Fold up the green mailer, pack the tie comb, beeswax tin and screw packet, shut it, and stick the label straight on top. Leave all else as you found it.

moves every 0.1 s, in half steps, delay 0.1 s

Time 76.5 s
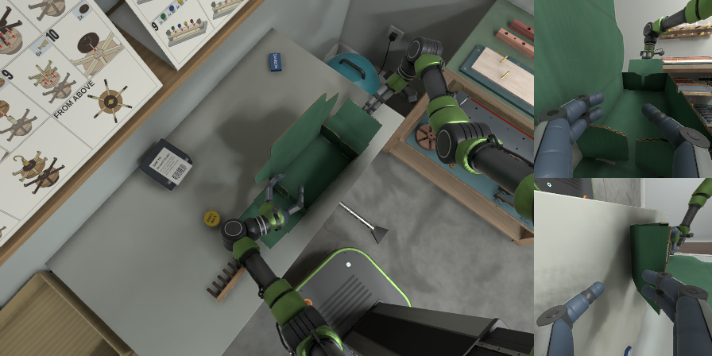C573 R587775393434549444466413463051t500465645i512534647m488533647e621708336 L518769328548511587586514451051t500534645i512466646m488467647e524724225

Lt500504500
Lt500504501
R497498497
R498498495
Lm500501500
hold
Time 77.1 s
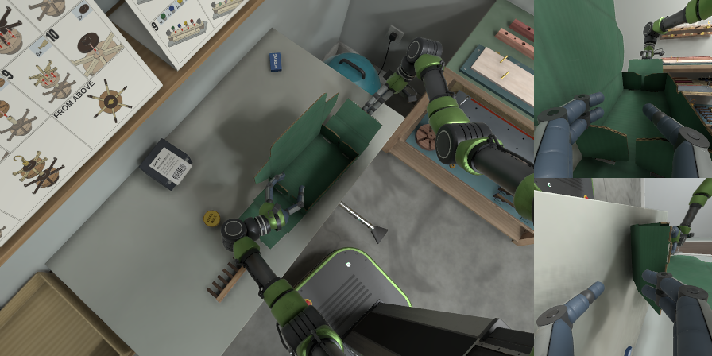C573 R587775393434550444466413463051t500465645i512534647m488533647e621708335 L518769328548511587586514451052t500536646i512466646m488466647e524724225

hold
Lt500502499
hold
Lt500502499
R487498486
R464498463
R441496440499500502500
R426492428497498503500
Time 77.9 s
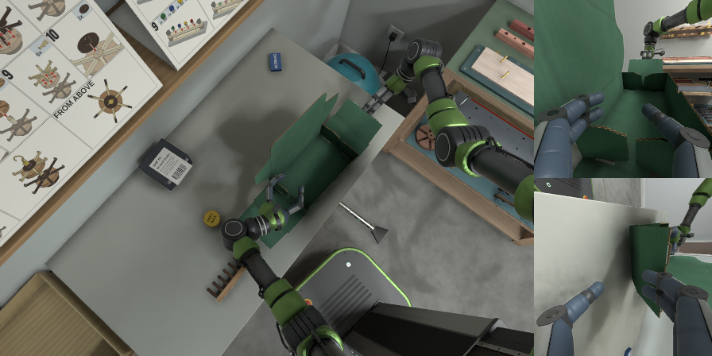C573 R585775391434550444466413463051t500465645i512534647m488533647e620710333 L518769328548511587586514451051t500535645i512466646m488466647e524724225

R424488424493498510500 Lt500503500
R426480429490498518500
R431476436490498524500
R436474440492498525500
R441478445497498523500
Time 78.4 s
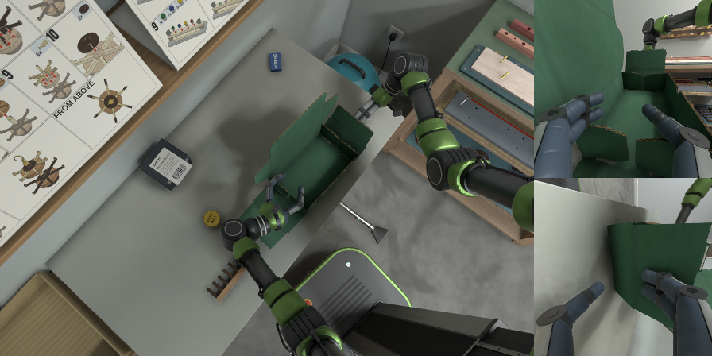C573 R572772378431543441472410466051t500465645i512534647m488533647e617717321 L518769328548511587586514451051t500535645i512466646m488466647e524724226

R444482448501500518500
R448490454509500508500
R453500458516502498500
R461506464529504488500
R471510470541508480500
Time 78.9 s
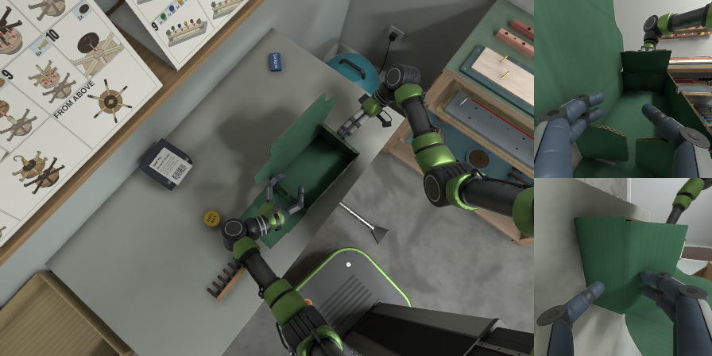C573 R561769369428537442481408464050t500465645i512533646m488533647e616721312 L518769328548511587586514451052t500535645i512466646m488466647e524724226

R480512476553510477500
R485512479558510475500 Lt500504501
R487514479563510475500
R489514480563510475500 Lm500502500
R489516480564514477500i500498500
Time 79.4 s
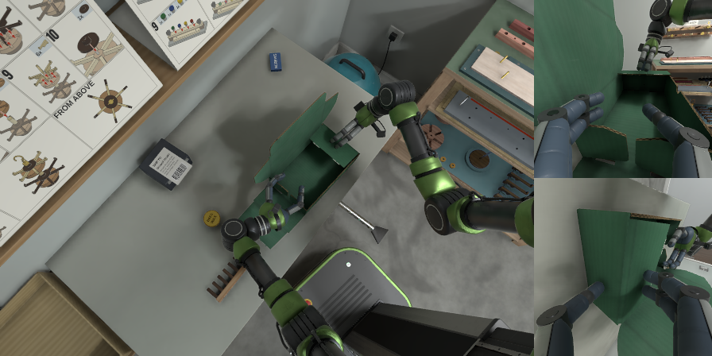C573 R557772365432563461467427440052t500465645i512536647m488533647e617726295 L518769328548511587586514451053t500536646i512466646m488466647e524724226

R490518483563518483500
R492520483565522491500i500497500 Lt500502499
R493522486565524495500
R492524488564526499500i500497500 Lt500502499
R491524492563528501500i500497500
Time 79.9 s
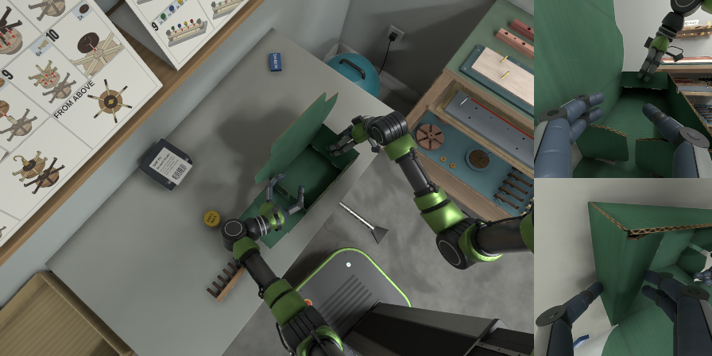C573 R556775363438578498452461421052t500464645i512535647m488533647e624728275 L518769328548511587586514451052t500535646i512466646m488466647e523724226

R490518493553524503500
R491512496538514503500 Lt500503500m500503500
hold
hold
R497502501
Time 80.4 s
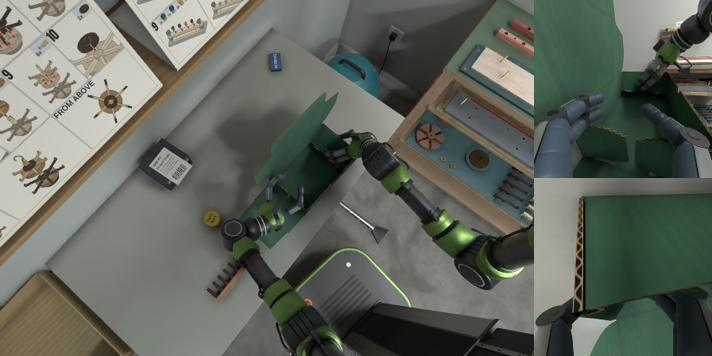C573 R554778363440574530442485420052t500464645i512534647m488533647e632727266 L518769328548511587586514451051t500535645i512466646m488466647e523724226

Rt500502500
hold
R498506504505506498500t500501500i500499500m500495500
R498512510515514495500t500501500
R497518512524522490500t500499500i500499500m500495500 Lt500504500
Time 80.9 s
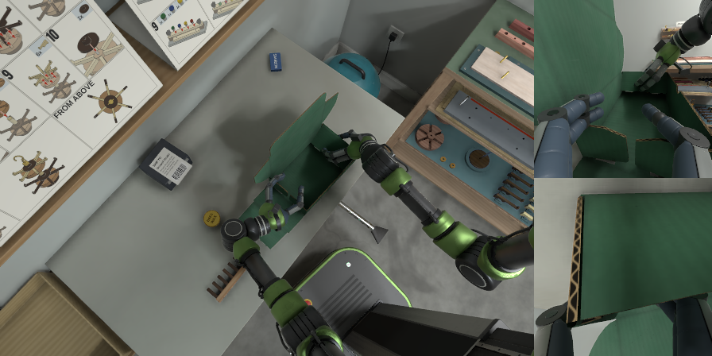C573 R554779363440573533441487421051t500464646i512534647m488531647e633727265 L518769328548511587586514451051t500535645i512466646m488466647e523724226

R495520513528528486500t500499500i500499500m500494500
R495514511526526485500t500499500i500499500m500495500
R497508512518520488500i500499500m500495500
R499502513i500499500m500494500
R503498514503504499500i500499500m500498500 Lm500502500
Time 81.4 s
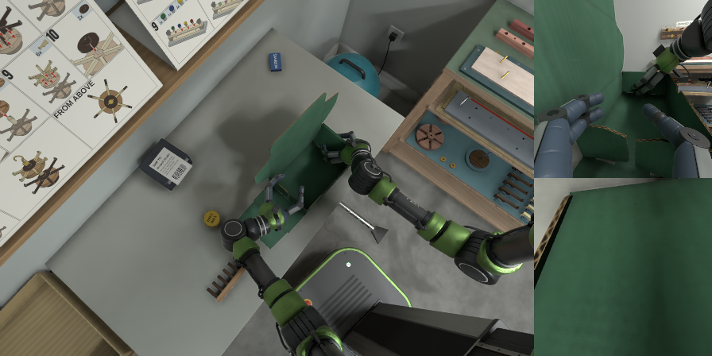C573 R554781365452571552429503430049t500463646i512535647m488524647e632727269 L518769328548511587586514451052t500535645i512466646m488466647e523724226

R505496513499498502500t500511498i500491499m500492498
R506496511496494505500t500523494i500482496m500483494
R507496509496494505500t500530490i500476494m500477491
R508496508496492505500t500521492i500482495
R507494505496492505500t500520492i500484496m500480493
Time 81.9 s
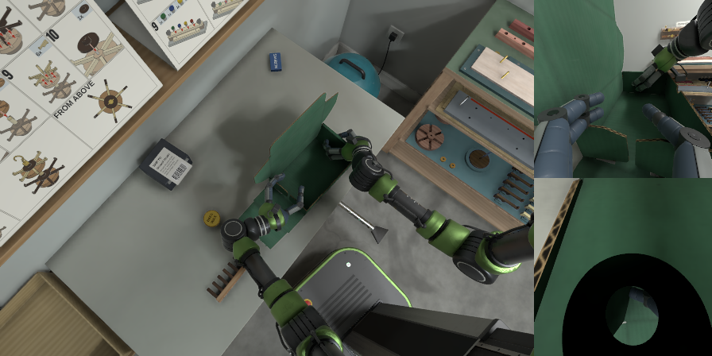C573 R554781368450571550430502429019t500481641i512520644m488514644e632727269 L518769328548511587586514451052t500535645i512466646m488466647e523724226

R506492502496492505500m500479493
R506494502496494505500i500484495m500478492
R506494502496496505500t500519492i500483494m500477490 Lt500502500
R503496503497496503500 Lt500502501
R503496503497496503500 Lm500501500
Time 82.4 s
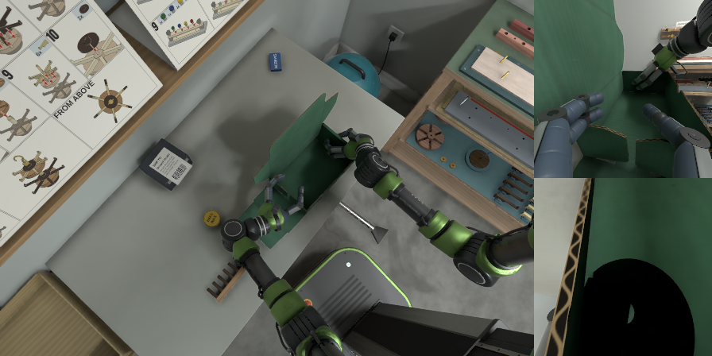C573 R555780368446571546433497426016t500483641i512518645m488514645e632727267 L518769328548511587586514451052t500535645i512466646m488466647e523724226

Rt500519492i500484494m500476489
hold
R501498498t500519492i500489496m500478490
Rt500519492i500494498m500480491 Lt500502499m500502500
Ri500495499m500480491
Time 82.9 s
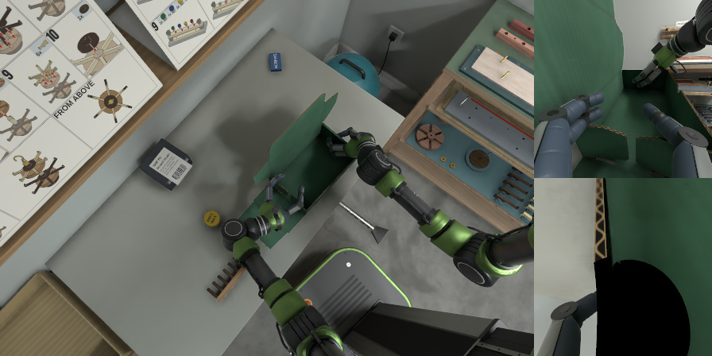C573 R555780369445571544434496425003t500487641i512508642m488507644e632727267 L518769328548511587586514451052t500535646i512466646m488466647e524724226

Rt500519491i500494498m500478489
Rt500520491i500493498m500477489
hold
Lt500504500
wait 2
R497506497504506500500 Lm500503500
R499512497511510500500
R497516497514510502500t500520489m500477487
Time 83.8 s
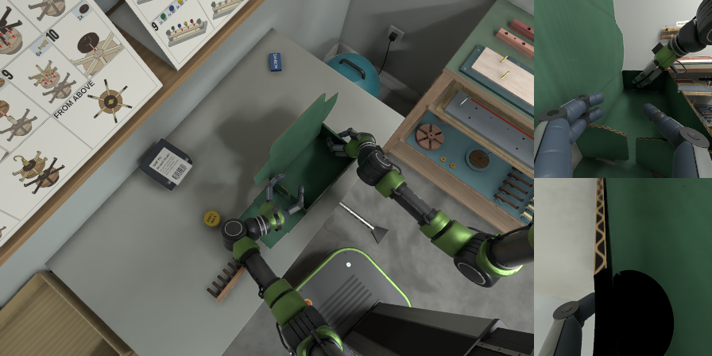C573 R556780368445570546434497425003t500487642i512508643m488507646e632727267 L518769328548511587586514451051t500535646i512466646m488466647e523724226

R497516497513506505500
R499514497510504507500
R499518497510504507500 Lm500502500
R499520497511506505500
R498522495509508504500i500495499m500476487
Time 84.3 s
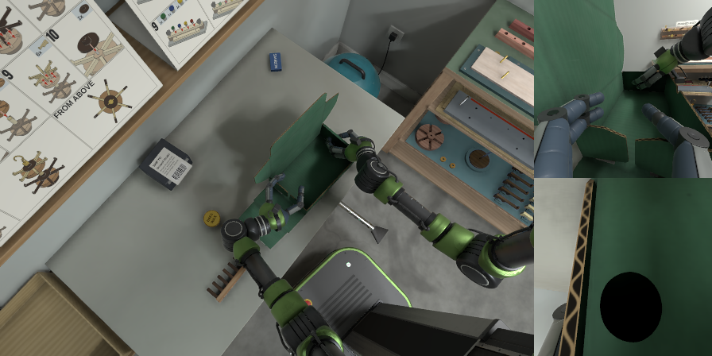C573 R556781368445564554431501428003t500487642i512508643m488507646e633727267 L518769328548511587586514451051t500535646i512466646m488466647e523724226

R498522495509508504500 Lt500504499
R498522495509508504500t500520490i500489495m500479489
R498522495509508504500
hold
R499522497 Lt500504500
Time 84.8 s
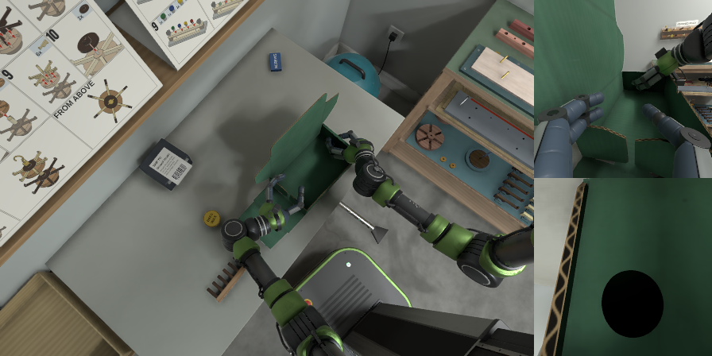C573 R555781368447563557429504430003t500487642i512508643m488507646e633727267 L518769328548511587586514451051t500535645i512466646m488466647e523724226

hold
Lt500504501
hold
hold
R499526497506500507500
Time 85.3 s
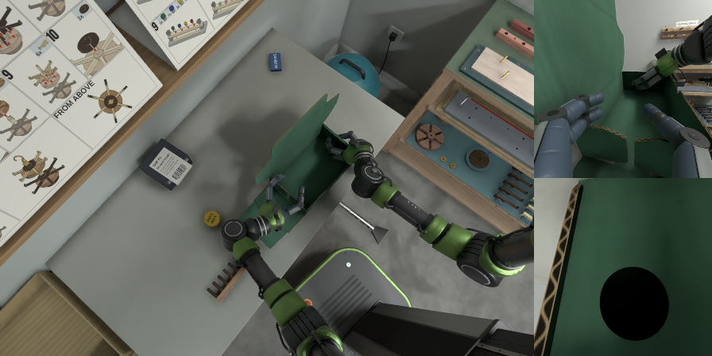C573 R555781368448562559427505431003t500487642i512507643m488507646e633727268 L518769328548511587586514451052t500536646i512466646m488466647e523724226

R500528496507500509500
hold
R502528496
Lm500501500
hold
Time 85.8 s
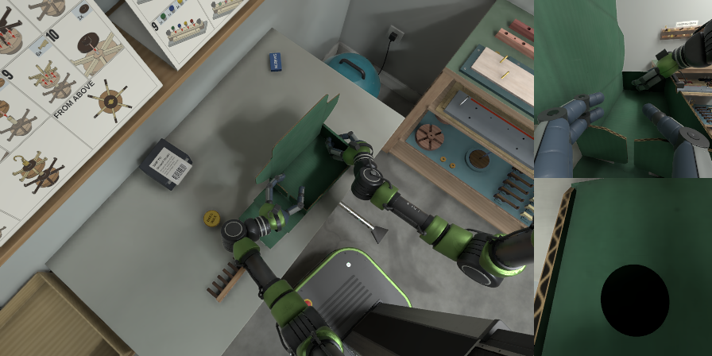C573 R555782368448560561427505432003t500485642i512506642m488506645e633727268 L518769327548511587586514451052t500536646i512466646m488466647e523724226

hold
L511506500
L514488504502500501500
L513460499506502511500t500503499
L507434490515504526500
L495426476524506547500t500499500m500500499
L489438460529508564500t500497500m500499500
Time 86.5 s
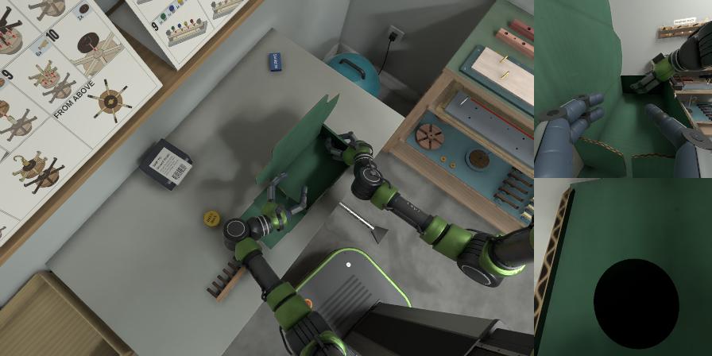C573 R555782368448560561427505432003t500485642i512506642m488506645e634727267 L520763327548512587584521450054t500538645i512466646m488467647e526725223

L480456450530510578500
L474470443528510583500t500498500
L467484440523512588500
L459496437518514590500
L452508434514518591500
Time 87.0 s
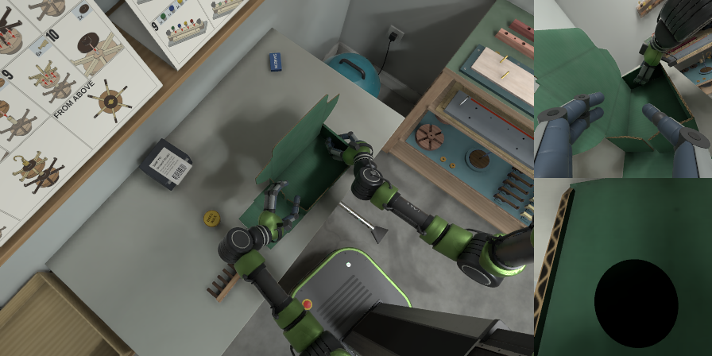C573 R555782368448560561427505432003t500485642i512506642m488506645e634727267 L515756317546520587558567454052t500535645i512466646m488466647e534728212

L446518432507520590500
L438530430499526589500
L434540431491530587500
L429548433483538582500
L425554436476546577500
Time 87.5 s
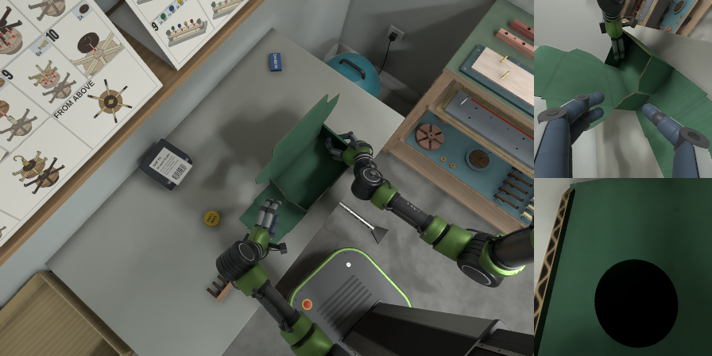C573 R555782368448560561427505432003t500485642i512506642m488506645e634727268 L505761303541543580503587451052t500535645i512466646m488466647e539728205

L423552446471554568500
L426548455466558559500
L444536472472544540500
hold
L486510496492512509500
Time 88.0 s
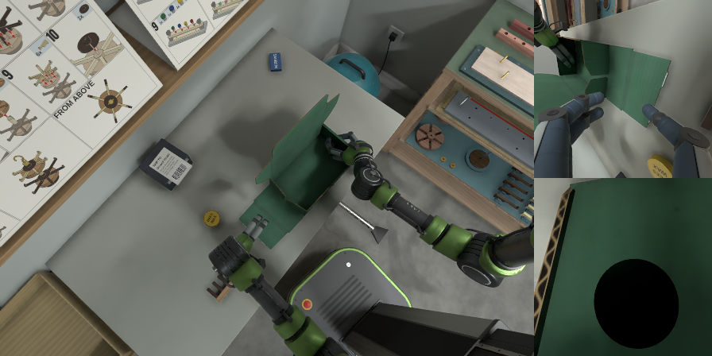C573 R555782368448560561427505432003t500485642i512506642m488506645e634727268 L492770293540571557454570445052t500535645i512466646m488466647e536728208

hold
hold
hold
L503524503
L505544504
L507554505
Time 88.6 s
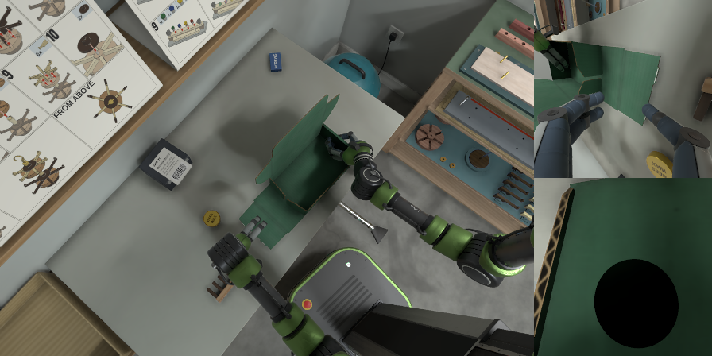C573 R555782368448560561427505432003t500485642i512506642m488506645e634727268 L490771293540574554450567446052t500535645i512466646m488466647e535728210

L507548505
L504534506
L506522507
L507514509
L512506514
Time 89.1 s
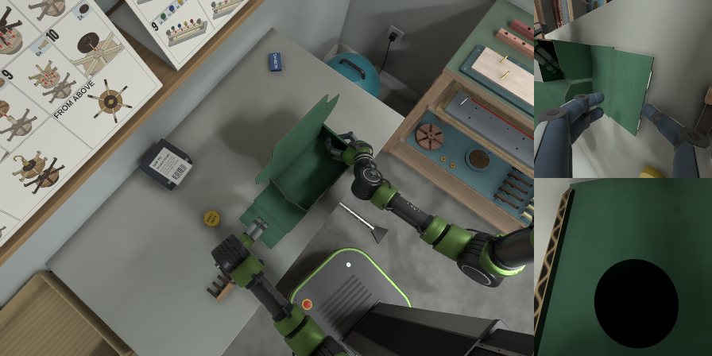C573 R555782368448560561427505432003t500485642i512506642m488506645e634727267 L492779293540574554450568446052t500535645i512466646m488466647e535728209

L516502520
L518500523
L517498520
L513494516
L512490514
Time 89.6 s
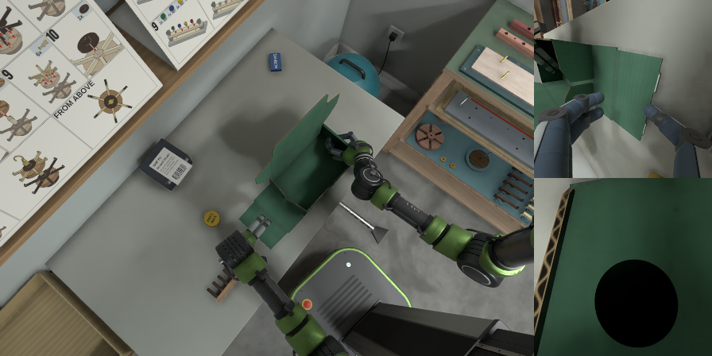C573 R555782368448560561427505432003t500485642i512506642m488506645e633727268 L494779296540574554450567445054t500538645i512466646m488466647e535728209

L512486514t500495500
L512478514t500492500
L513470514t500489500
L516462518503500497500t500487500
L520458524506502496500t500485499
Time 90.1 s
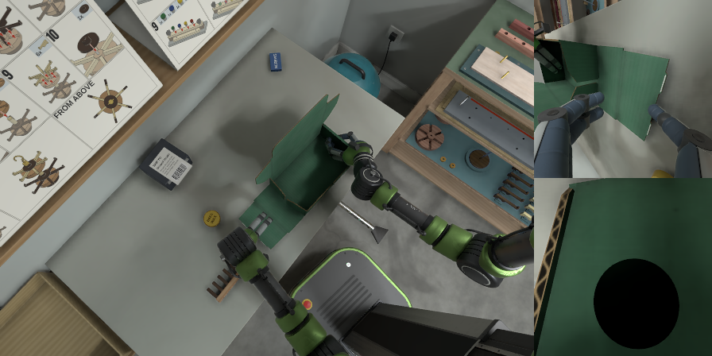C573 R555782368448560561427505432003t500485642i512506642m488506645e634727267 L495776297539575554449566445061t500544646i512466646m488466647e535728210

L527456529508502492500t500482499
L530460532510502491500t500480498
L517472520505500493500t500479498
L499490502501500498500t500478498
L478518480502500496500t500481498
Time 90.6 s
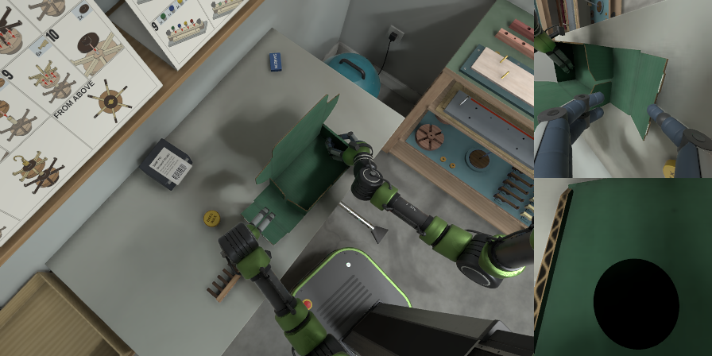C573 R555782368448560561427505432003t500485642i512506642m488505645e633727267 L497767298540574554450567446055t500539645i512466646m488466647e535728211

L462540462504500495500t500491499
L458562461t500504501
L468576469503500499500t500512502
L481564483t500512502
L492542494t500508501
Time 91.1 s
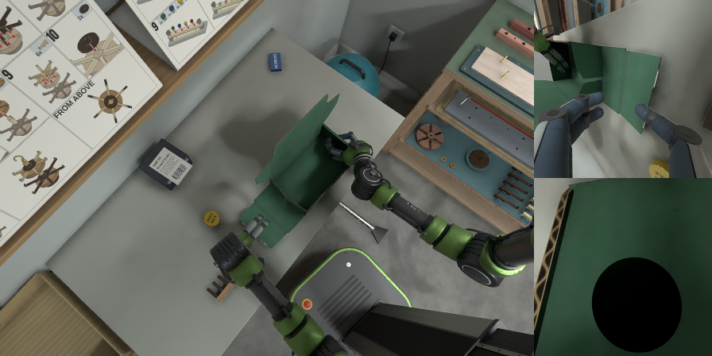C573 R555782368448560561427505432003t500485642i512506642m488505645e634727268 L492774294542572555451569447044t500527645i512466646m488466647e535728209

hold
hold
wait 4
L500500504
L501502507
hold
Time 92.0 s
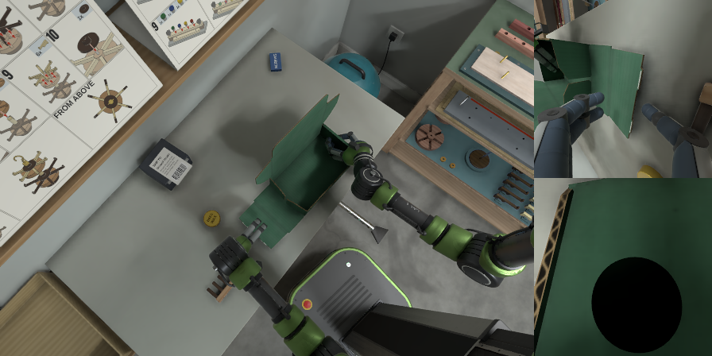C573 R555782368448560561427505432003t500485642i512506642m488505645e634727267 L491780293541573555450569447051t500535646i512466646m488466647e535728209

hold
hold
L500500504
L510500513504500495500
L520498524510500491500
R503526499 L524490525508500492500
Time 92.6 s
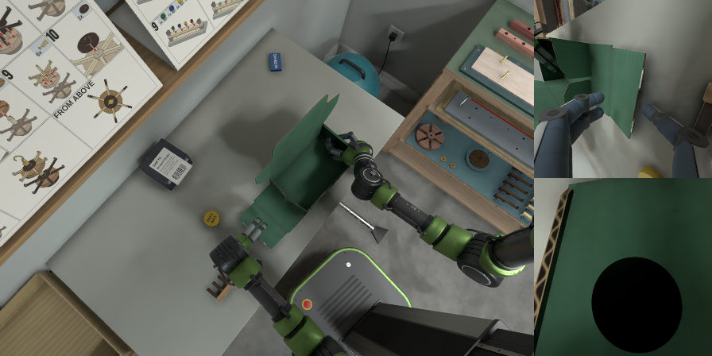C573 R555782368448560561427505432003t500485642i512506642m488505645e634727267 L491780293541572556451569447051t500535646i512466646m488466647e535728209

L522480525503500497500
L519466521497500501500
L517460520
L520478524497500503500
L525504528497500503500
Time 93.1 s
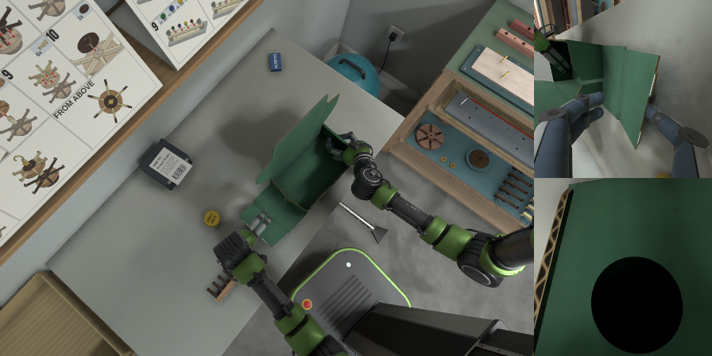C573 R555782368448560561427505432003t500485642i512506642m488505645e634727267 L495776298543570557452571449052t500535646i512466646m488466647e535728210

L535524541494500504500
L544528549493500506500
L540508545497500501500
L531480535505500498500
L526450531513500490500t500499499
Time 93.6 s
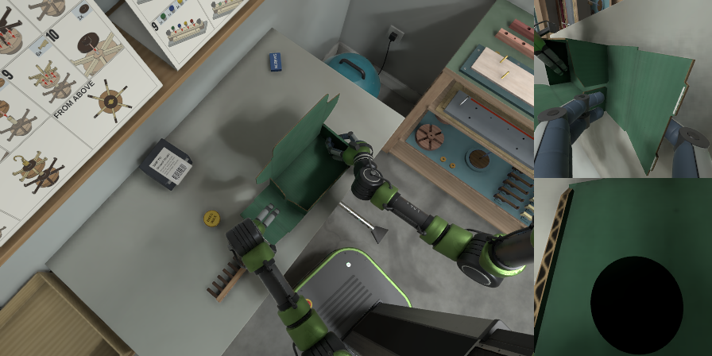C573 R555782368448560561427505432003t500485642i512506642m488505645e634727267 L501777304541573555450568446052t500536646i512466646m488466647e535728212

L530432532517502485500
L536426539524502480500
L540428543531504474500
L545438547534502471500t500497500
L548448551535502469500
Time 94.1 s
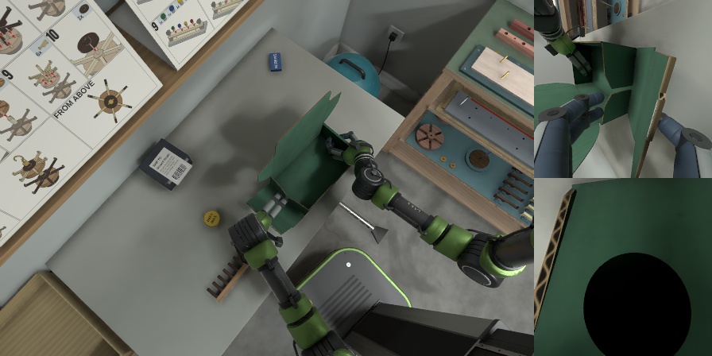C573 R555782368447559561427505432003t500485642i512506642m488505645e634727267 L507766310547562562457578455054t500537645i512466646m488466647e535728212

L553460555531502472500t500497500
L550470552525502478500t500497500
L516490518509502493500
L474508474496500505500
L434518435t500497501
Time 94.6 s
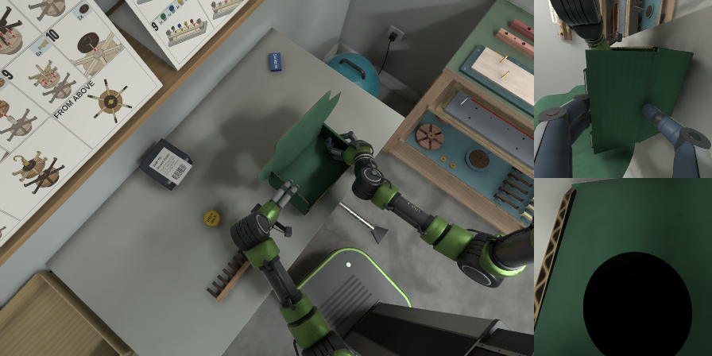C573 R555782368447559561427505432003t500485642i512506642m488505645e634727267 L516758319557542571470591471052t500536645i512466646m488466647e535728212

L415522414497500503500
L407520406
L406520404501500498500
L406520404t500501500
L408522404495500502500t500502499
